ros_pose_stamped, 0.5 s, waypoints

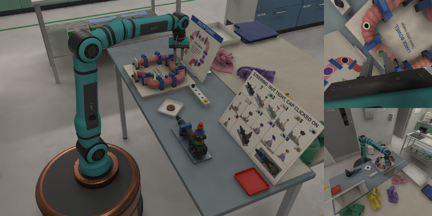R 678 -33 973, 1 1 -100, -74 67 0, 28. Base. Camera -420 -1108 1848, 52 58 -63, 74 -67 0
pose: {position: {x: 0.6777, y: -0.0335, z: 0.9734}, orientation: {x: -0.406, y: 0.914, z: 0.000, w: 0.006}}
gripper: {position: 0.0277}
base: {forward: 0.0000, left: 0.0000, turn_left: 0.000}

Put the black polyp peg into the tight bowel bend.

pose: {position: {x: 0.6335, y: -0.1966, z: 0.9277}, orientation: {x: -0.406, y: 0.914, z: 0.000, w: 0.001}}
base: {forward: 0.0000, left: 0.0001, turn_left: 0.000}
